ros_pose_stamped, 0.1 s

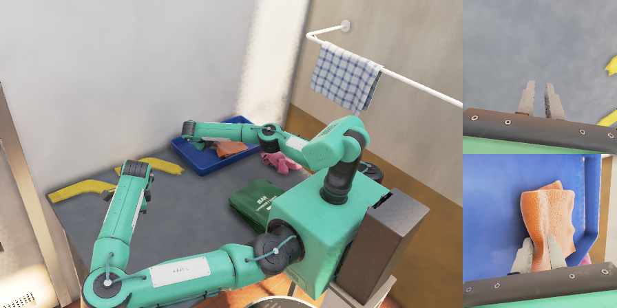R 786 -203 42, -4 -74 -67, -4 -67 74, 24. L 510 390 178, 17 0 -99, 92 -35 16, 16. Base. Camera -269 770 1100, 55 -57 -61, -67 -74 9
right_pose: {position: {x: 0.7864, y: -0.2034, z: 0.0418}, orientation: {x: 0.913, y: -0.029, z: -0.010, w: 0.407}}
right_gripper: {position: 0.0240}
left_pose: {position: {x: 0.5099, y: 0.3898, z: 0.1783}, orientation: {x: 0.819, y: 0.568, z: 0.070, w: 0.049}}
left_gripper: {position: 0.0164}
base: {forward: 0.0000, left: 0.0000, turn_left: 0.000}

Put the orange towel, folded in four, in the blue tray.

right_pose: {position: {x: 0.7864, y: -0.1932, z: 0.0476}, orientation: {x: 0.913, y: -0.029, z: -0.009, w: 0.408}}
left_pose: {position: {x: 0.5099, y: 0.3897, z: 0.1783}, orientation: {x: 0.819, y: 0.568, z: 0.071, w: 0.049}}
